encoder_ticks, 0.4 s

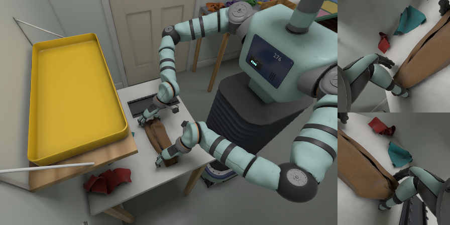R joints 71 43 -80 97 54 -78 105, 553 -104 17, 1 0 -100, 100 0 1, 75, tips 12 -5 105, 18 83 106, 3 83 105. L joints 72 44 -80 98 56 -79 107, 551 103 24, 0 1 -100, -100 0 0, 75, tips 12 5 105, 18 -83 106, 3 -83 105. Torso joints 228. Base. Camera 673 336 709, -26 -53 -80, -91 40 3
2851,2537,1143,3147,2666,1165,3248,75,12,-5,105,18,83,106,3,83,105,2868,2543,1134,3159,2684,1153,3261,75,12,5,105,18,-83,106,3,-83,105,228,0,0,2048

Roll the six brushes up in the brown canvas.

2858,2557,1151,3176,2671,1176,3233,75,13,-5,105,18,83,106,3,83,105,2881,2565,1131,3185,2685,1178,3248,75,12,5,105,18,-83,105,3,-83,105,227,0,0,2048
